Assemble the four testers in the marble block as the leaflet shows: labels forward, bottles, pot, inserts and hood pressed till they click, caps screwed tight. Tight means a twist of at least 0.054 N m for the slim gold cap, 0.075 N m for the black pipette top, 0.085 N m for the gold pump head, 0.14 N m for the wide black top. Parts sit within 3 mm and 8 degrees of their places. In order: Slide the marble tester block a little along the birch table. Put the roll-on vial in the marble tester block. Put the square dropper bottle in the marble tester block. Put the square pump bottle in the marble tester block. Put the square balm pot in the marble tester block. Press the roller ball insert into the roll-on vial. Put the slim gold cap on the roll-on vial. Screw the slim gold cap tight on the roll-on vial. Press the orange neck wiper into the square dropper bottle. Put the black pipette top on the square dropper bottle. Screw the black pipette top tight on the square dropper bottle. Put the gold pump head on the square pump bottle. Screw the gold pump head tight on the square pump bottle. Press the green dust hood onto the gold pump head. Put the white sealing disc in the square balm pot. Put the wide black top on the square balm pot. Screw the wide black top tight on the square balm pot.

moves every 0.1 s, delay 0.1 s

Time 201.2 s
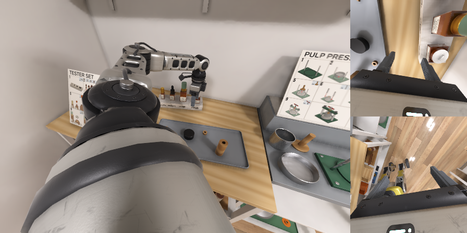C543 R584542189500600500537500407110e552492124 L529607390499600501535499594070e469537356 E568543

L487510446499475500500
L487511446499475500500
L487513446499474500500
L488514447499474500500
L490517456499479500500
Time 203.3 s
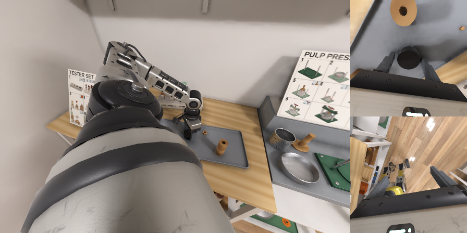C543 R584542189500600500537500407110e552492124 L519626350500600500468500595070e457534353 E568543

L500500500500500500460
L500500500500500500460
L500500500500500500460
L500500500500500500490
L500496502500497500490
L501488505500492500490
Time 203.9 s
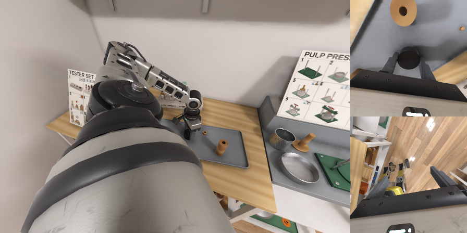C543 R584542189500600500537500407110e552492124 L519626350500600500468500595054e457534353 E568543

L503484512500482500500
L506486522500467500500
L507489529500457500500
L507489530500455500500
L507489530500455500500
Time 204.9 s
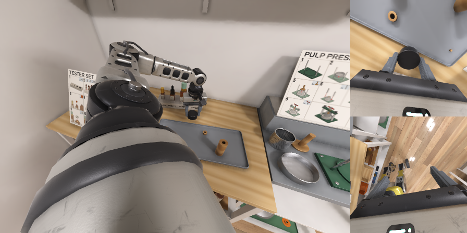C543 R584542189500600500537500407110e552492124 L525614375500600500401500490054e460535354 E568543

L507489530501454500500e514501504
L507489530501454500500e516501504
L507489531501455500500e518502504
L507489530500455500500e519504504
L507489530500455500500e521503503
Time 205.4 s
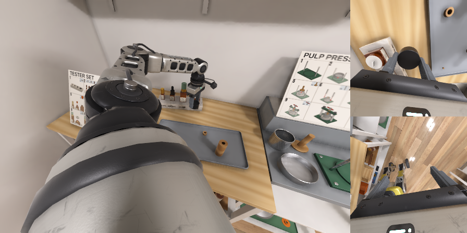C543 R584543189500600500537500407110e552492124 L529608392501600500444500417054e468537356 E568543

L507489530501455500500e524503503
L507490530501454500500e528501503
L507491531501454501500
L507493528501461500500
L506499522501473500500
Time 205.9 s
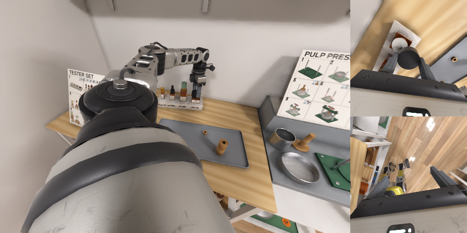C543 R584542189500600500537500407110e552492124 L533601409500600500529500404054e484537357 E568543

L503502514501485500500
L501502506500494500500
hold
L500501500
hold
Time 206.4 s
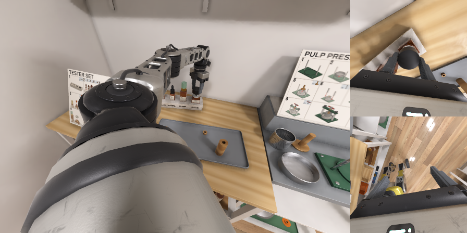C543 R584542189500600500537500407110e552492124 L535601416500600500554500416054e494539356 E568543

hold
hold
L500506500
L500512499
L500514499
L501512500
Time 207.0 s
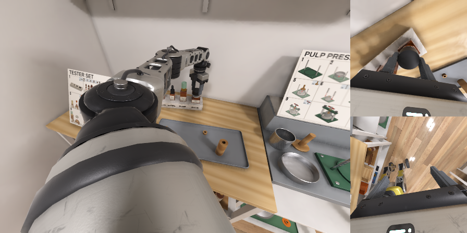C543 R584542189500600500537500407110e552492124 L534604415500600500554500416054e495540356 E568543

L501509500
L500506500
L499504500
L500503500
L500502500
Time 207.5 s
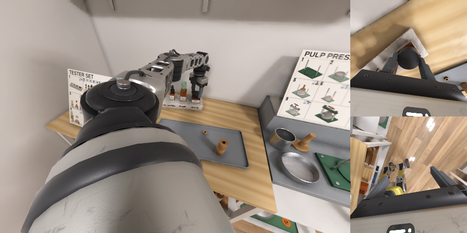C543 R584542189500600500537500407110e552492124 L535609415500600500554500416054e496542355 E568543

hold
hold
L500502501500517500500
L500502501500536500500
L500502501500547500500
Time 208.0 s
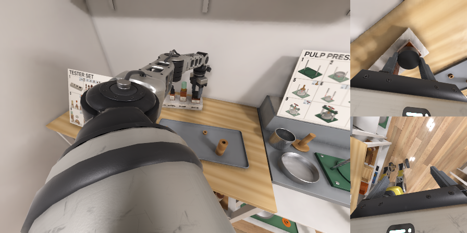C543 R584542189500600500537500407110e552492124 L535609415500600500538500407054e496542355 E568543

L500502501500553500500
L500502501501555500500
L500502501501556500500
L500502501500556500500e504498499
L500502501500556500500
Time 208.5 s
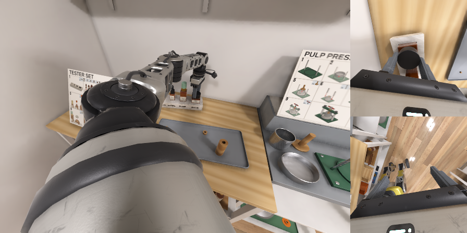C543 R584542189500600500537500407110e552492124 L535609416501600500442501419054e496543355 E568543

L501502501500556500500
L501502500500555500500
L501502500500555500500
L500502500500556500500
L500502500500556500500
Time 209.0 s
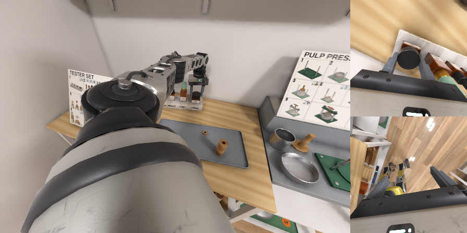C543 R584543189500600500537500407110e552492124 L535610416500600500401500510054e498543355 E568543

L500502500500555500500
L500502500500555500500
L500502500500555500500
L500502500500555500500e501498501
L500502500500555500500
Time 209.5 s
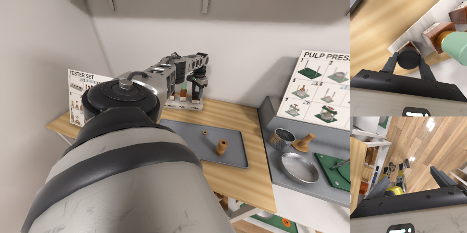C543 R584543189500600500537500407110e552492124 L535610416500600500460500592054e499544354 E568543

L500502500500555500500
L500502500500556500500
L500502500500556500500
L500502500500555500500
L500502500499555500500
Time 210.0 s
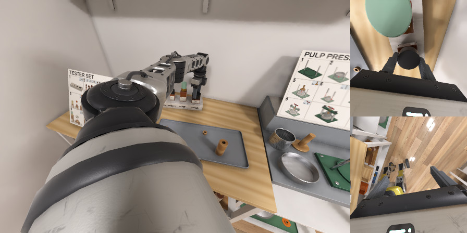C543 R584542189500600500537500407110e552492124 L535610415500600500560500580054e498543355 E568543

L499502500499555500500
L499502500500556500500e498498502
L499502500500555500500
L500502500500549500500
L500502500500541500500
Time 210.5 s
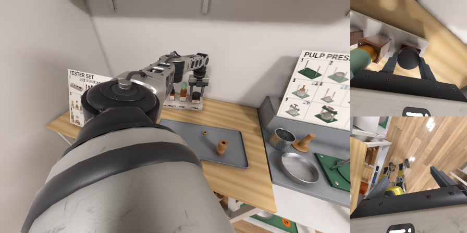C543 R584543189500600500537500407110e552492124 L535610415500600500599500489054e497543355 E568543

L500502500500525500500
hold
hold
hold
L500500500500500500500
hold
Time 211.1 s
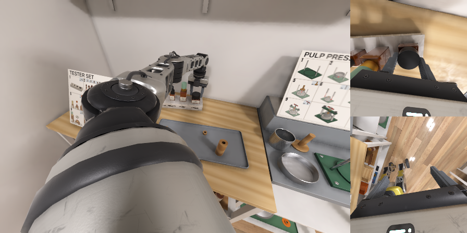C543 R584543189500600500537500407110e552492124 L535610415500600501592500460054e497543355 E568543

hold
hold
L500500500500500500511
hold
hold
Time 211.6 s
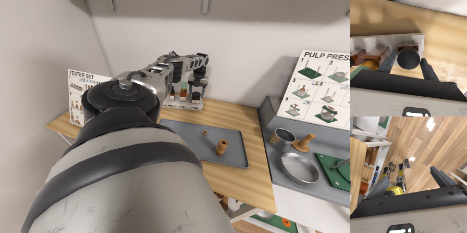C543 R584542189500600500537500407110e552492124 L535610415500600501591500460065e496543355 E568543

hold
L500501500500493500500
L500501501500477500500
L500501501500461500500
L500501500500451500500
L500500500500447501500
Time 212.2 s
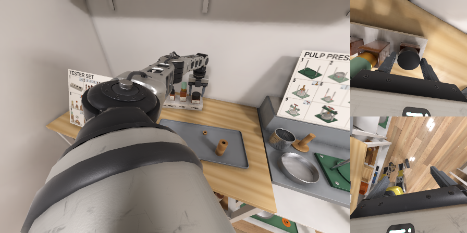C543 R584542189500600500537500407110e552492124 L535611415500600501600500492065e497544355 E568543

L500500500500445500500
L501500500500444500500
L499500500500444500500
L500499500500445500500
L500500500500445500500e501497500
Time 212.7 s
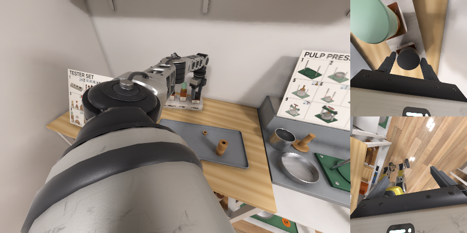C543 R584542189500600500537500407110e552492124 L535611415500600500557500582065e498544354 E568543

L501500500500445500500
L500499500500444500500
L500500500500444500500
L499500500500445500500
L500500500500445500500
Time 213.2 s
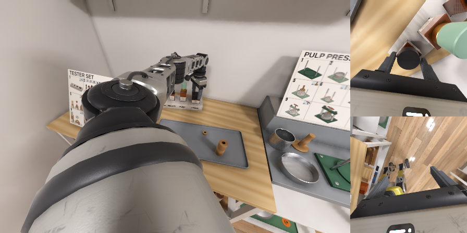C543 R584543189500600500537500407110e552492124 L535611416500600500457500590065e499544354 E568543

L500500500500444500500
L501500500500444500500
L500500500500445500500e498497501
L500500500500445500500
L499499500500444500500
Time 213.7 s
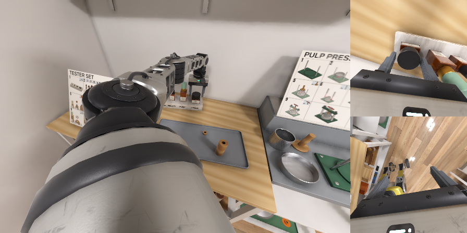C543 R584543189500600500537500407110e552492124 L535610415500600500400500507065e498544355 E568543

L500499500500447500500
L500500500500452500500
L500500500500463500500
L500500500500481500500
hold
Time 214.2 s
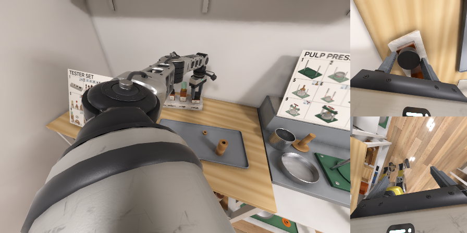C543 R584542189500600500537500407110e552492124 L535610415500600500434500425065e497544355 E568543

hold
L500500500500500500482
hold
hold
hold
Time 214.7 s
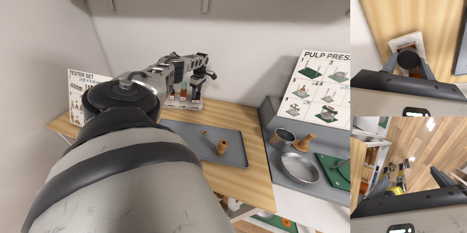C543 R584542189500600500537500407110e552492124 L535610415500600500438500421054e497544355 E568543

L500500500500502500500
L500500500500515500492
L500500500500531500500
L500500500500543500500
L500500500500551500500
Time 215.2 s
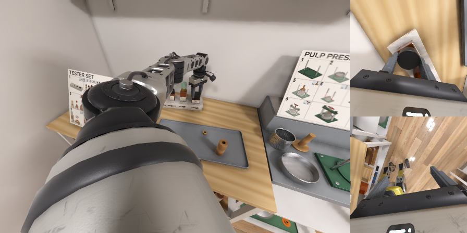C543 R584542189500600500537500407110e552492124 L535610415500600500416500445054e497544355 E568543

L500500500500554500500e501497500
L500500500500555500500
L500500500500555500500
L500500500500555500500
L500500500500555500500
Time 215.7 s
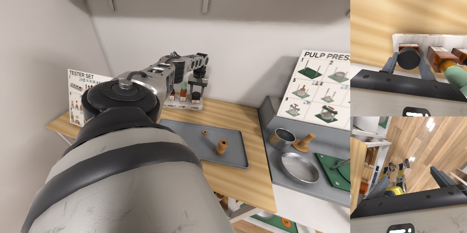C543 R584542189500600500537500407110e552492124 L535610415500600500410500544054e498543355 E568543

L500500500500555500500
L500500500500555500500
L500500500500555500500
L500500500500555500500
L500500500500555500500
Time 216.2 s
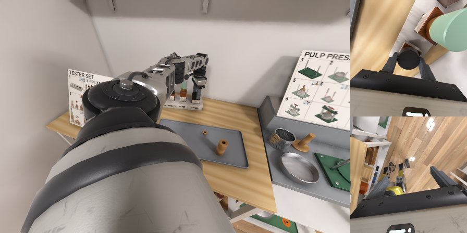C543 R584542189500600500537500407110e552492124 L535610415500600500493500600054e498544354 E568543

L500500500500555500500e502497501
L500500500500554500500
L500500500500554500500
L500500500500555500500
L500500500500555500500
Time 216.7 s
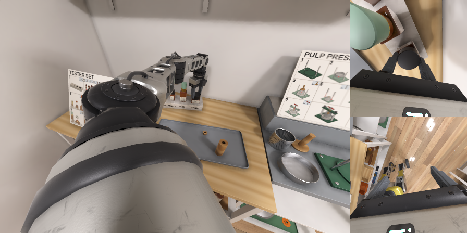C543 R584543189500600500537500407110e552492124 L535611415500600500582500557054e498544354 E568543

L500500500500555500500
L500500500500551500500
L500500500500546500500
L500501500500531500500
L499501500500513500500
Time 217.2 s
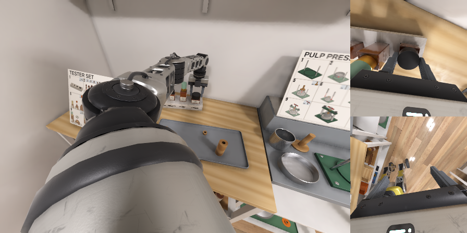C543 R584543189500600500537500407110e552492124 L535611416500600501596500471054e498544355 E568543

hold
hold
L499501499500503501512
hold
L500500500
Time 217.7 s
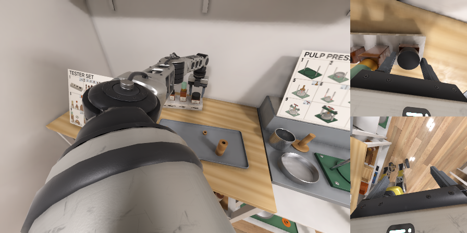C543 R584543189500600500537500407110e552492124 L535611415499600501594501466066e498544355 E568543

hold
L500494500
L500481500
L500466500500497500500e490482504
L500452500500493500500e491478504
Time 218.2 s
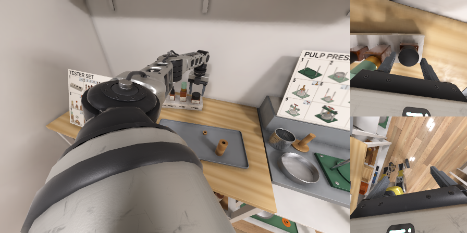C543 R584542189500600500537500407110e552492124 L535605415499600501594501465066e496543355 E568543

L499445499500486500500e492477504
L499444496500478500500e491478502
L498448489499475500500
L495458477499481500500
L492468468500489500500
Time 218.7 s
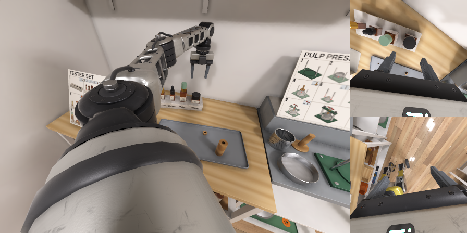C543 R584543189500600500537500407110e552492124 L534576412500600500600500499066e490531357 E568543

L491476467500495500500
L493484471
L497492483
L500498494
hold
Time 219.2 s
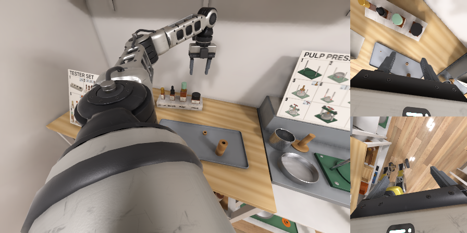C543 R584543189500600500537500407110e552492124 L531567399500600501600500506066e475530357 E568543

hold
hold
hold
hold
hold
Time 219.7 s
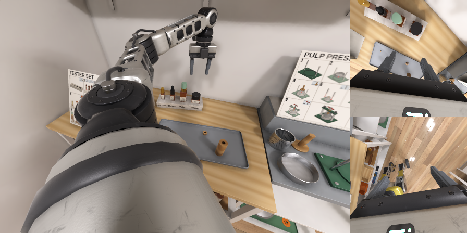C543 R584543189500600500537500407110e552492124 L531567398500600500600500505066e475530357 E568543

hold
hold
hold
hold
hold
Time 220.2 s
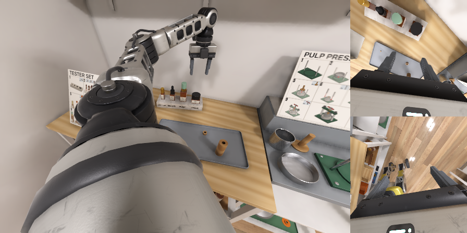C543 R584543189500600500537500407110e552492124 L531567398500600500600500505066e475530357 E568543

done
